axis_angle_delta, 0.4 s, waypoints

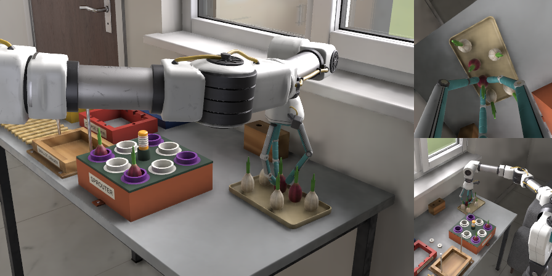R 717 -240 41, 1 0 -100, -51 86 0, 22, tips 0 -17 199, 15 9 200, -16 9 200. Base. Camera -128 -1004 605, 59 72 -38, 78 -63 0

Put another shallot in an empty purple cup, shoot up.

position: -0.9 1.9 8.2; gripper: 0.8; thumb: 0.0 0.4 -0.1; index: -0.7 -0.4 -0.2; middle: 0.6 -0.4 -0.2
base: 0.0 0.0 0.0
